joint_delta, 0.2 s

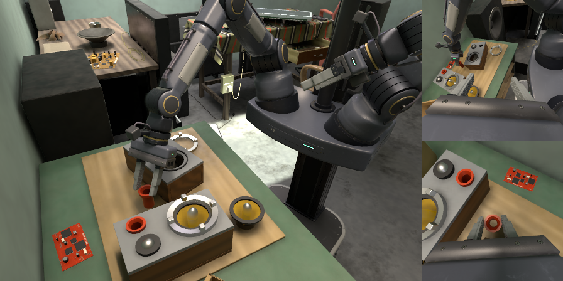R joints -16 54 -22 79 16 21 151, 674 -143 106, 49 16 -85, 30 -95 -1, 39. L joints -33 -19 -18 130 23 47 84, 301 77 339, 25 -73 -64, -95 -5 -32, 84. Torso joints 525. Camera 941 329 632, -60 -55 -59, -68 73 1

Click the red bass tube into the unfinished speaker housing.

R457450455512497546529490 L512547489525535404510467
